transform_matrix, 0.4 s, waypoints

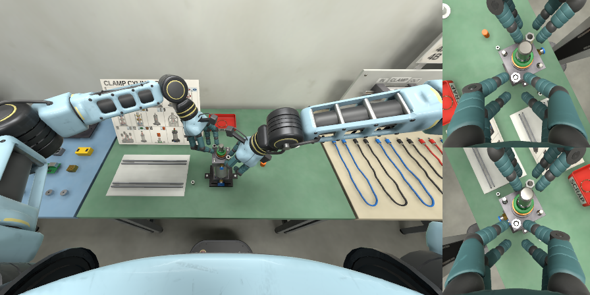R 381 -42 188, 19 40 -90, 91 -42 0, 21, tips 18 -19 131, 19 18 131, -19 17 131, -19 -16 131. L 444 41 187, -19 -39 -90, -90 43 0, 21, tips 19 19 131, 19 -19 131, -19 -17 130, -19 17 130. Base. Head 0 54. Camera 126 0 619, 58 0 -81, 0 -100 0
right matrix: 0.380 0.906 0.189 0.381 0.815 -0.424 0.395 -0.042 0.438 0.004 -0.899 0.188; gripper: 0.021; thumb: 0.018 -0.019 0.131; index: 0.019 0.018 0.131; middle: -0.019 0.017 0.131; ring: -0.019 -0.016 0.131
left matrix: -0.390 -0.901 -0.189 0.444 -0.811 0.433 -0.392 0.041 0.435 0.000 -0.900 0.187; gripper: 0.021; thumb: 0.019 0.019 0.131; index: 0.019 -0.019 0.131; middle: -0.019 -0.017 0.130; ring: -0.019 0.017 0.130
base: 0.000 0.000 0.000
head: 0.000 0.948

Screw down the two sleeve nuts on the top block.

right matrix: 0.194 0.976 0.103 0.387 0.869 -0.220 0.444 -0.043 0.455 0.003 -0.890 0.190; gripper: 0.000; thumb: 0.018 -0.012 0.130; index: 0.019 0.009 0.129; middle: -0.019 0.008 0.129; ring: -0.019 -0.008 0.129
left matrix: -0.197 -0.975 -0.100 0.439 -0.867 0.221 -0.446 0.043 0.457 -0.001 -0.890 0.189; gripper: 0.000; thumb: 0.019 0.010 0.129; index: 0.019 -0.008 0.128; middle: -0.019 -0.007 0.128; ring: -0.019 0.007 0.128
